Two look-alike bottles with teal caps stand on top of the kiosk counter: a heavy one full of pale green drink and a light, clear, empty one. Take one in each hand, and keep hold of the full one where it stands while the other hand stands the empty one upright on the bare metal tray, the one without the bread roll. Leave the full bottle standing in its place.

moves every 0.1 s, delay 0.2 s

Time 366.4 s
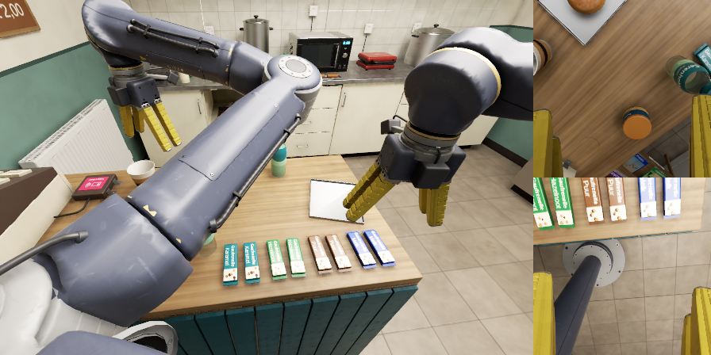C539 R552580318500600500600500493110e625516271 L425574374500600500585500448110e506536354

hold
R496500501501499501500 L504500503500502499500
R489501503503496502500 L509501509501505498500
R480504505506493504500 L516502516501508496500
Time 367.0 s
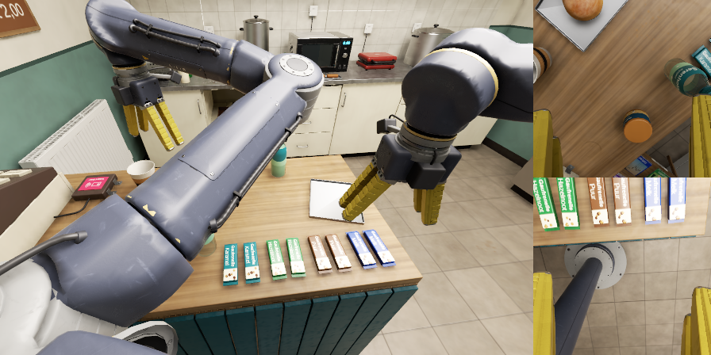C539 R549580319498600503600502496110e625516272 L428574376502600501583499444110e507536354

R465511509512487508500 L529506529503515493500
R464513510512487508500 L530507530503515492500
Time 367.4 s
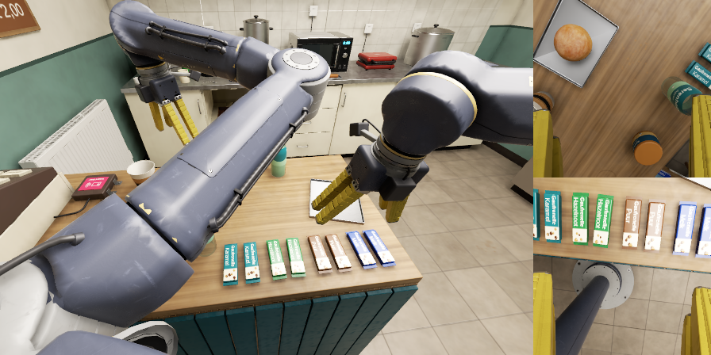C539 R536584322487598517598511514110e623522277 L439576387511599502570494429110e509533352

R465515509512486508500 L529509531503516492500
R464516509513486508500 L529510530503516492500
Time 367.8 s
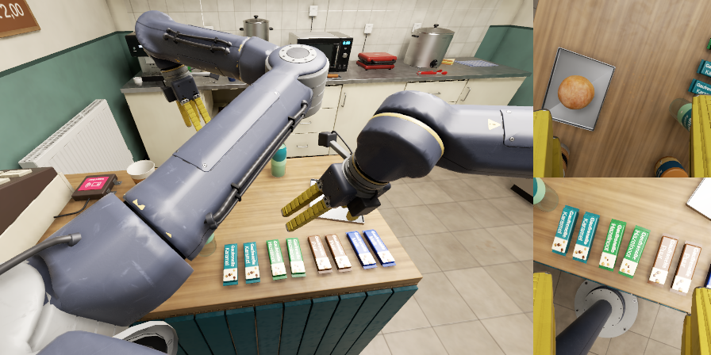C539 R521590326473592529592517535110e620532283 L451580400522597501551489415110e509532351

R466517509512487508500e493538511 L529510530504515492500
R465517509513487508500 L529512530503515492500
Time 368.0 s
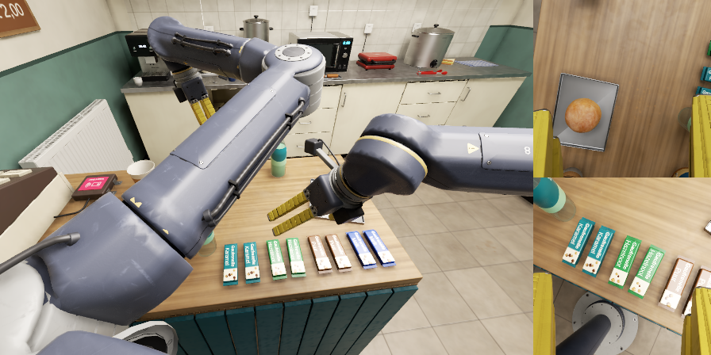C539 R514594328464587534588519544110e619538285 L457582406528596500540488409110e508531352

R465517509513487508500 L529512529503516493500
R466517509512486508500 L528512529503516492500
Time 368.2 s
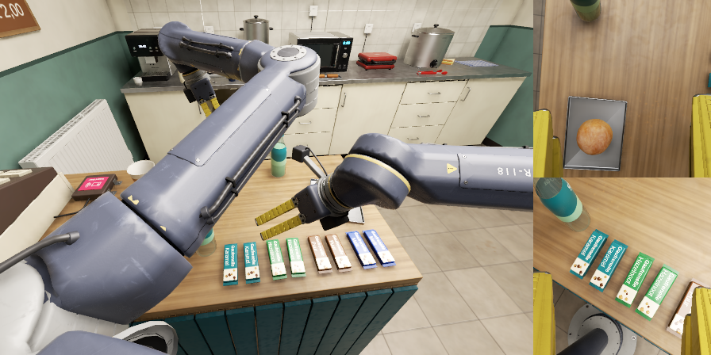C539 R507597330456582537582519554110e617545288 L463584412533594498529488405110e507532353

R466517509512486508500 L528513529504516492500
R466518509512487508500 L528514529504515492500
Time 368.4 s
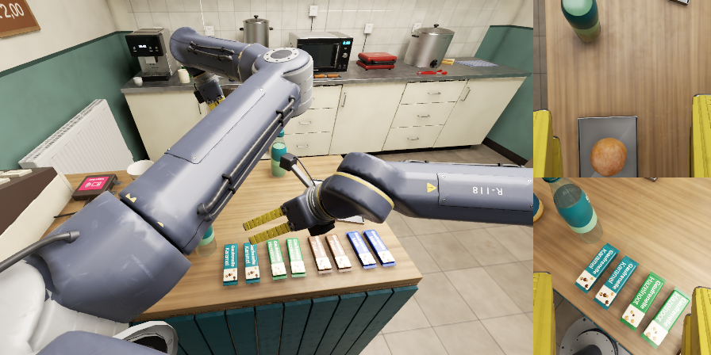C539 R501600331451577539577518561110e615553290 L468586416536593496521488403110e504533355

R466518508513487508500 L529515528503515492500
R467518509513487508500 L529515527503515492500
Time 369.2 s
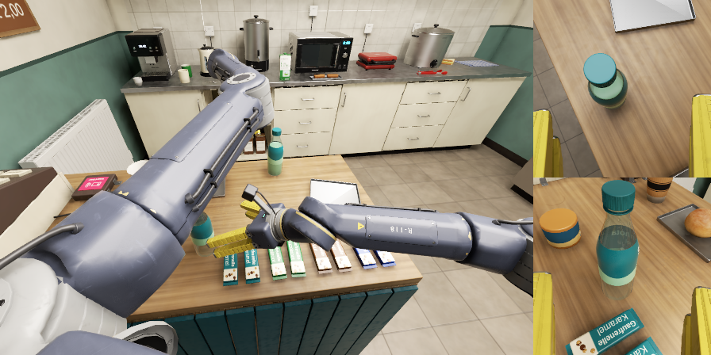C539 R472614338421549536544505590110e603578295 L493599439551584482473496404110e487546365

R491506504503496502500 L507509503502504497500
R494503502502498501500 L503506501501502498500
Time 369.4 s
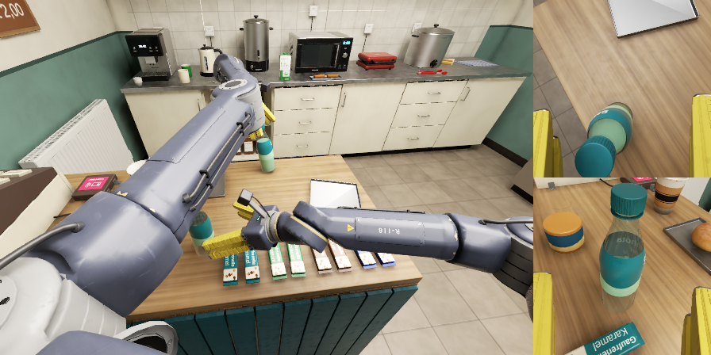C539 R469616340417545534539501592110e600579296 L496601441552583480466498406110e482550367

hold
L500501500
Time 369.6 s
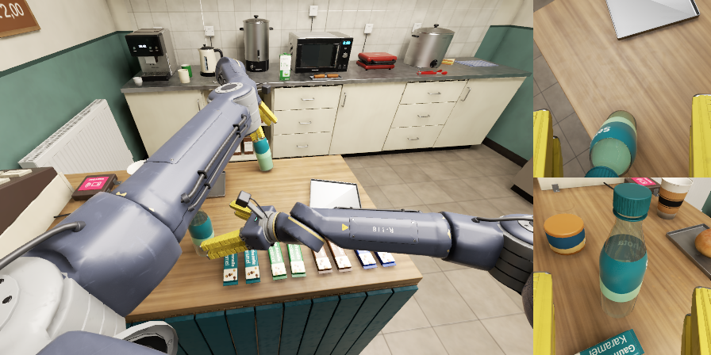C539 R467617340416543533537500593110e599579297 L497603441553582479464500407110e479551368

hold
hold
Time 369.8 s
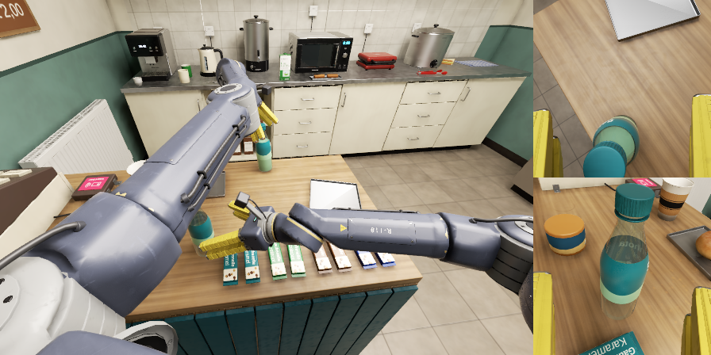C539 R466617340416542533536500593110e598579297 L498603441553582479463500407110e479552368

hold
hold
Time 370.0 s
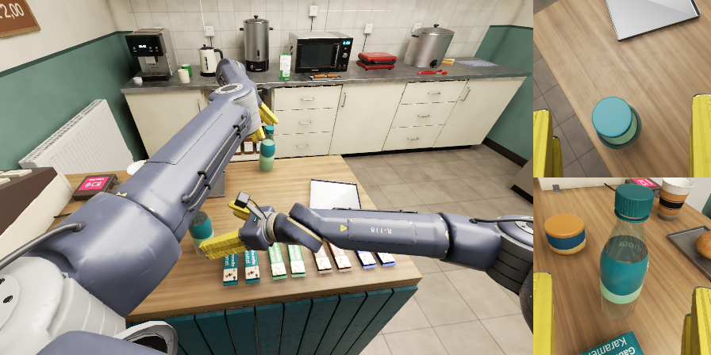C539 R466617340416542533537500593110e598579297 L498604441553582479463500407110e479552368

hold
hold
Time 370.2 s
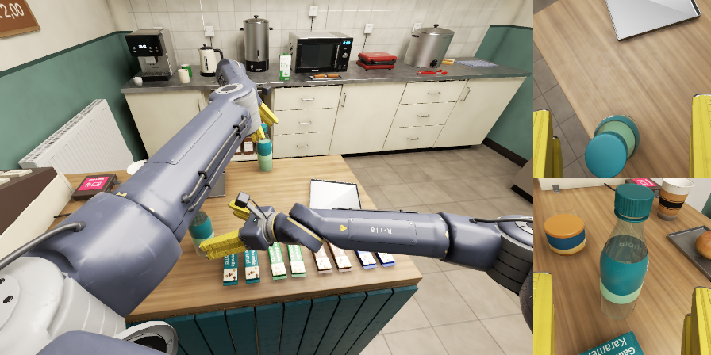C539 R467617340416542533537500593110e598579297 L498604441553582479463500407110e479552368

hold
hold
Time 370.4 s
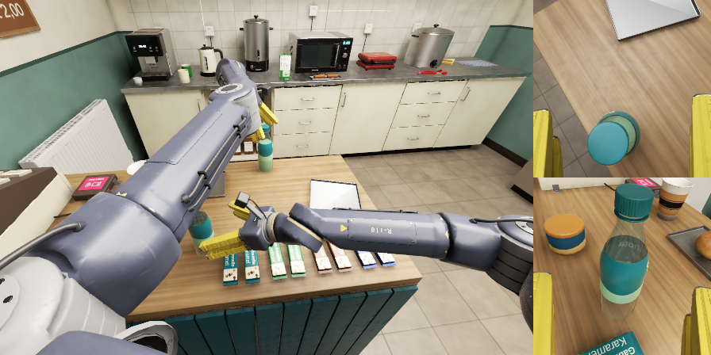C539 R467617340416542533537500593110e598579297 L498604441553582479464500407110e479552368

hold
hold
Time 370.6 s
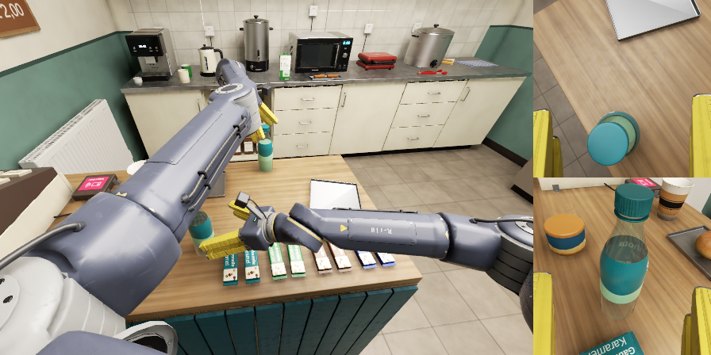C539 R467617340416542533537500593110e598579297 L498604441553582479464500407110e479552368

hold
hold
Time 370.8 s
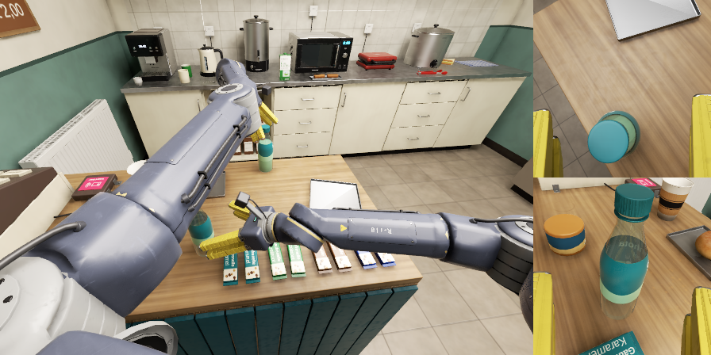C539 R467617340416542533537500593110e598579297 L498604441553582479464500407110e479552368

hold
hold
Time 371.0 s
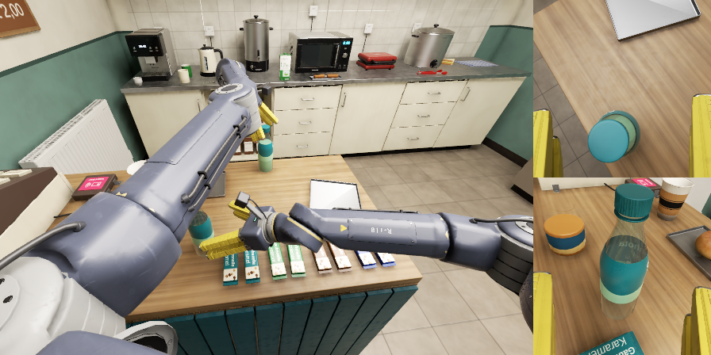C539 R467617340416543533537500593110e598579297 L498604441553582479464500407110e479552368

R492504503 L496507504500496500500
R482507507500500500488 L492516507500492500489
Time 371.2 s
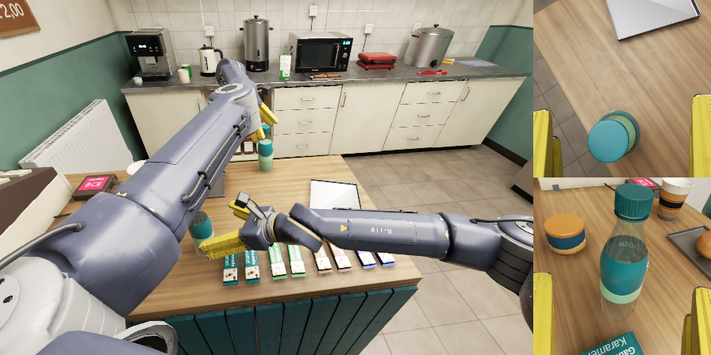C539 R467617340416543533537500593110e598579297 L498604441553582479464500407110e479552368

R472512511 L489527510500488500500
R469514512500499500476 L492532509500487500476
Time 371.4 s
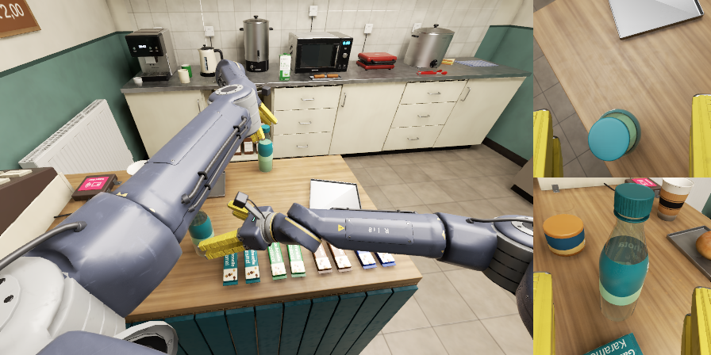C539 R464618341416542533536500593110e597580298 L497605442554582481467500406110e479552368

R470514511 L499532506501491500500
R475512510500500500470 L506529503501496500470
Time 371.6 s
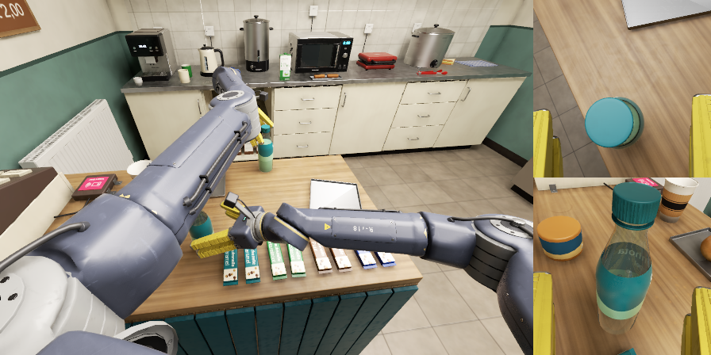C539 R458621343416542533536500593110e592581300 L495611444555582486475500403110e479555368

R482509507 L509521500
R488506505 L507514499
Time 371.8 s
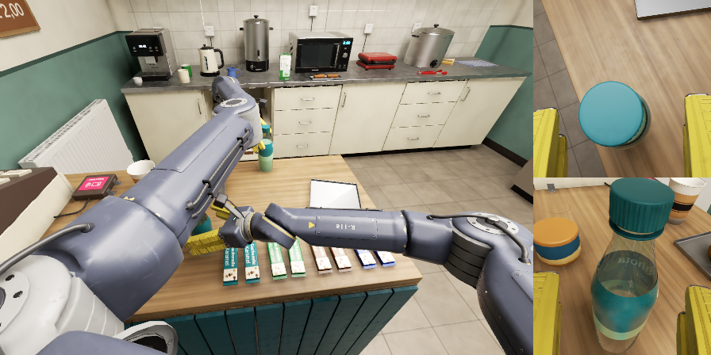C539 R452624346415542532535500594096e585582302 L495618445556582489480500402096e480560368

R494503503 L504506499
hold
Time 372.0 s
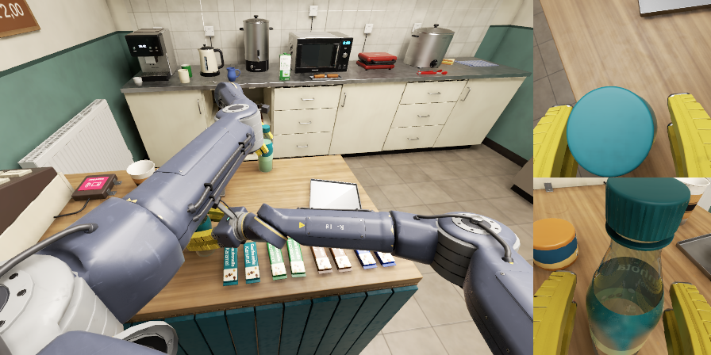C539 R449625347415542532536500593081e581584303 L497622445556582489481500402081e481563368

R500500500
R500500499500500500476 L500500500500500500470
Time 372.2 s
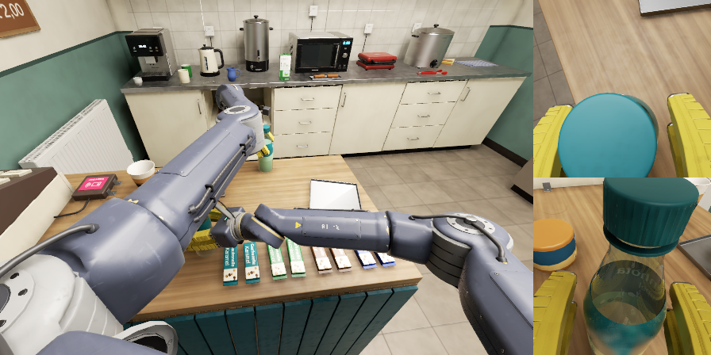C539 R448626348415543532536500593080e579584303 L497623445556582489481500402081e482563367

hold
R500500500
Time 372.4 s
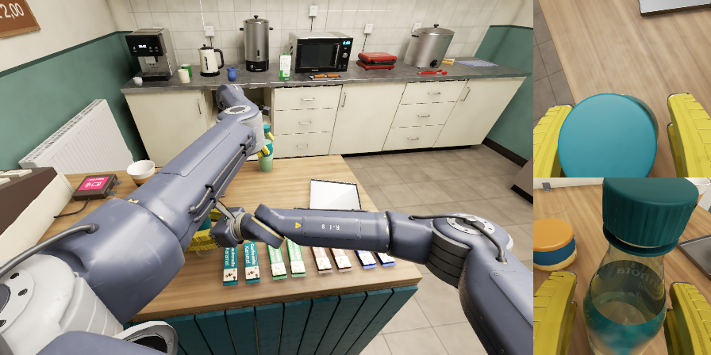C539 R448626348415542532536500593080e579584303 L497623445556582489481500402081e482563367

hold
hold
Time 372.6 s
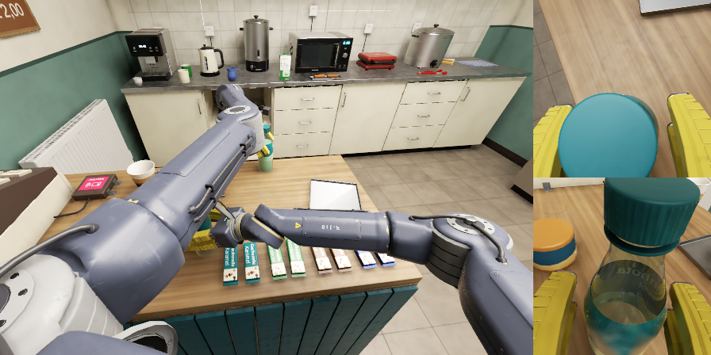C539 R448626347415543532536500593080e579585303 L497623445556582489481500402081e482564367

hold
hold
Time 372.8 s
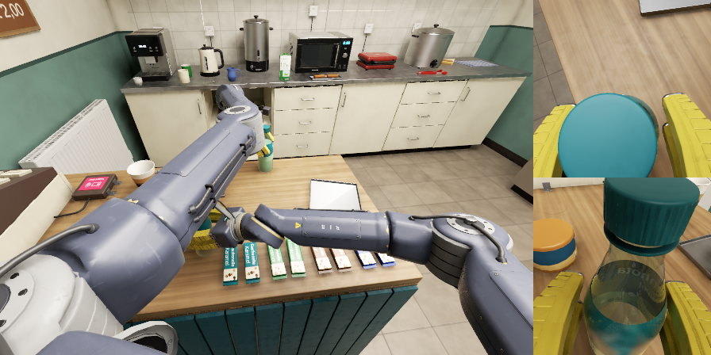C539 R448626348415543532536500593064e579585303 L497623445556582489481500402067e482564367

hold
R500499500
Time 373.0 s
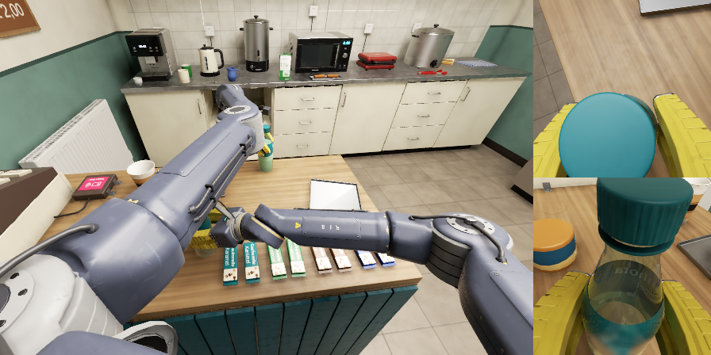C539 R448626348415543532536500593058e579585303 L497623445556582489481500402057e482563367

R500494500 L501501500500500500492
R500487500
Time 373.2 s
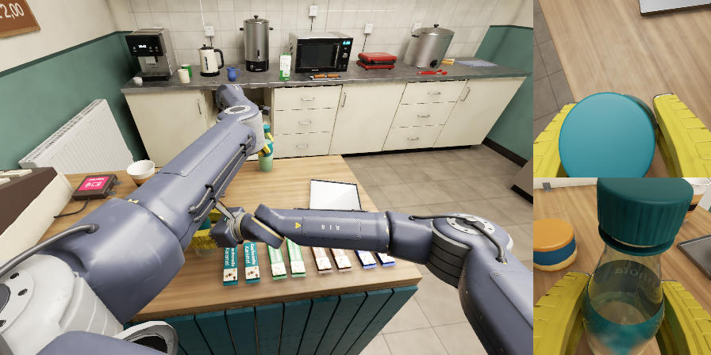C539 R448626348415543532536500593058e579585303 L497623445556582489481500402057e482563367

R500482500
R500482500
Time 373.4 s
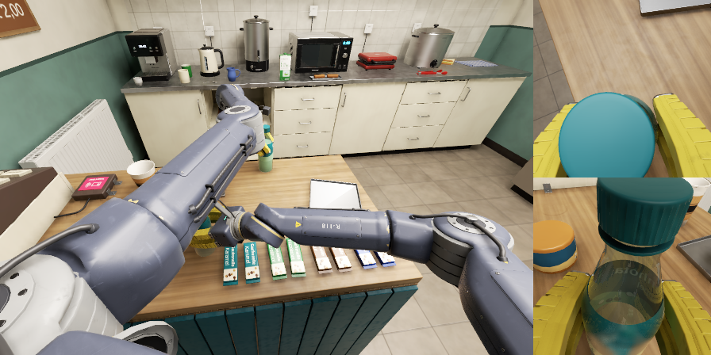C539 R448624348415542532536500593058e579584303 L497623445556582490481500402057e482563367

R500488501
hold
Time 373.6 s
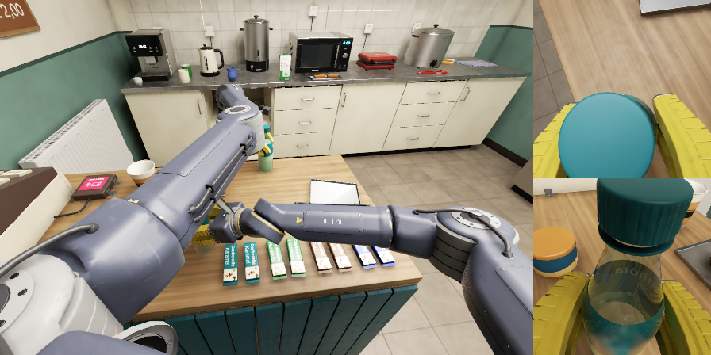C539 R448620347415542532536500593058e579581304 L497623445556582490481501402057e482563367

hold
hold
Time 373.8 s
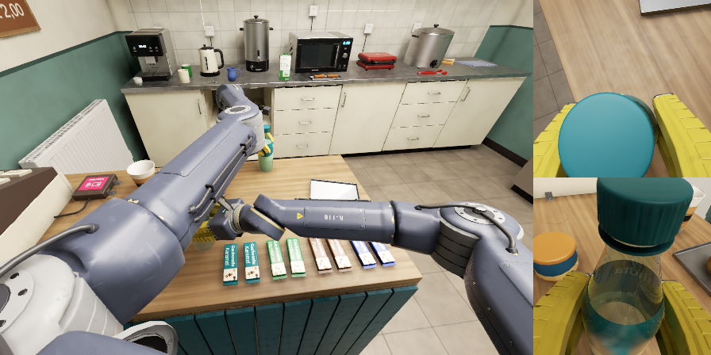C539 R448618348416543532536500593058e580579305 L497623445556582490481501402056e482563367

hold
hold
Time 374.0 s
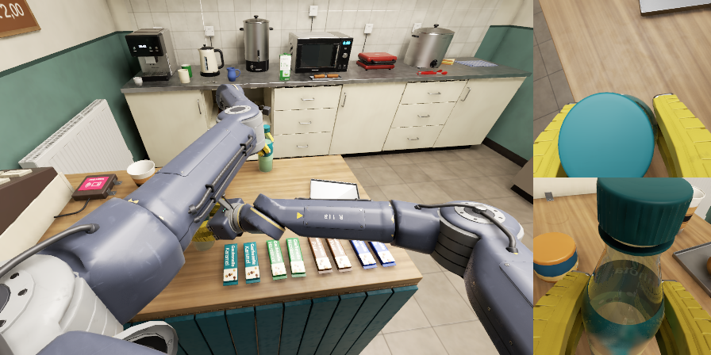C539 R448618348415543532536500593058e580579305 L497623445556582490481501402056e482563367

R506499508500503501500
R513499518500505501500
